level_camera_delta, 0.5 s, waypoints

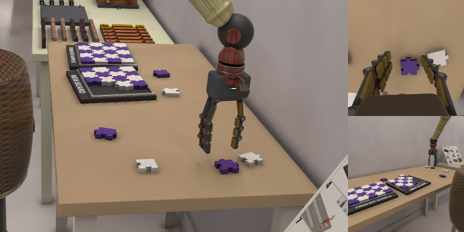R 166 601 1285, -1 100 0, 94 1 34, 68. Base. Camera 659, 3 39 92, 100 -9 0

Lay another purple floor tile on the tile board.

R522516466499500499500 B500500500
